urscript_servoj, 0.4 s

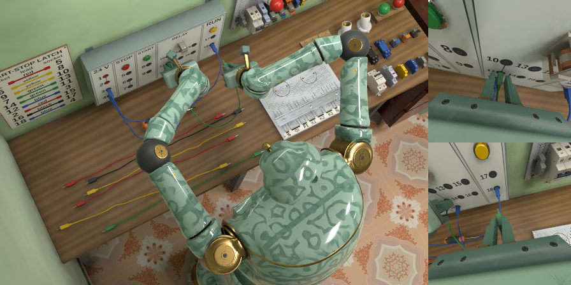R joints 135 35 -121 122 -141 84 -103, 557 -165 1020, 67 -11 -73, -15 -99 0, 11. L joints 118 5 -114 78 -131 65 -119, 676 -22 989, 69 -10 -72, -14 -99 0, 21. Torso joints 254. Base. Camera 17 493 2606, 21 -27 -94, -60 -79 10
servoj([2.3599, 0.6068, -2.1074, 2.1339, -2.4644, 1.4719, -1.7902]) # right
rq_move(230) # right
servoj([2.0665, 0.0888, -1.9852, 1.3582, -2.2820, 1.1348, -2.0840]) # left
rq_move(207) # left
set_torso([0.254])
set_base([0.000, 0.000, 0.0000])

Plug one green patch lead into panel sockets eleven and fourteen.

servoj([2.3597, 0.6065, -2.1068, 2.1339, -2.4622, 1.4721, -1.7909]) # right
rq_move(255) # right
servoj([2.0845, 0.1047, -1.9850, 1.4009, -2.2940, 1.1457, -2.0602]) # left
rq_move(209) # left
